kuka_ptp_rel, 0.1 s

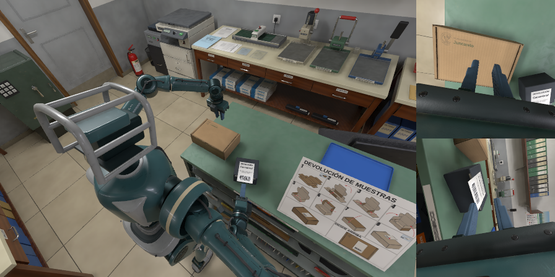R joints 64 102 -134 139 -94 -47 51, 299 -279 964, 91 38 -17, 16 7 99, 30. L joints 114 4 -124 64 123 -71 46, 568 23 1054, 10 -2 -99, -6 -100 1, 25. Torso joints 433. Base. Camera -49 -433 1786, 47 44 -76, 58 -81 -10

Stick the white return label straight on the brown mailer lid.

R: PTP_REL {A1 0.23, A2 -2.88, A3 -0.65, A4 -1.38, A5 1.73, A6 -1.72, A7 -1.00}
L: PTP_REL {A1 -0.09, A2 -0.06, A3 0.00, A4 -0.18, A5 0.01, A6 -0.04, A7 -0.08}
